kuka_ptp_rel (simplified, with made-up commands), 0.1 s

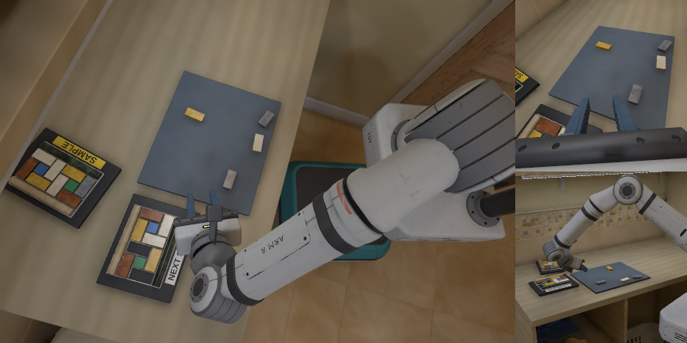R joints -33 46 89 -49 78 -41, 597 156 88, 15 -78 -60, -98 -18 -1, 33. Torso joints 499. Camera 592 313 733, -16 -32 -94, -99 1 16

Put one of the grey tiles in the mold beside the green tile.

PTP_REL {A1 1.30, A2 0.34, A3 0.13, A4 3.03, A5 1.85, A6 2.54}
